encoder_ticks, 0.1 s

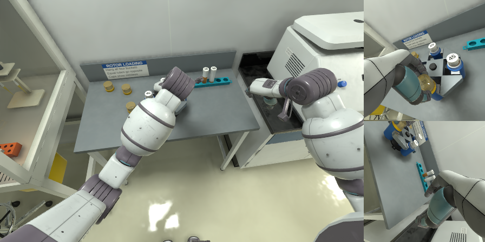R joints 17 41 1 126 37 -76 -25, 591 -361 966, 28 -32 -90, 77 64 0, 42, tips 21 16 153, 21 100 155, 8 55 93. L joints 39 8 -38 109 -15 -110 64, 645 32 908, 1 0 -100, -81 -58 -1, 48, tips 22 -27 152, 34 -91 154, 9 -101 154. Torso joints 535. Base. Camera 142 -4 1500, 56 -4 -83, -6 -100 0
2236,2511,2055,3478,2474,1186,1768,42,21,16,153,21,100,155,8,55,93,2491,2139,1619,3283,1872,795,2776,48,22,-27,152,34,-91,154,9,-101,154,535,0,0,2048

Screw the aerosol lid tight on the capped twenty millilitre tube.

2237,2511,2055,3478,2474,1185,1768,42,22,15,153,21,101,155,8,54,92,2492,2146,1617,3288,1883,803,2768,31,23,-39,151,33,-83,153,9,-97,153,534,0,0,2048
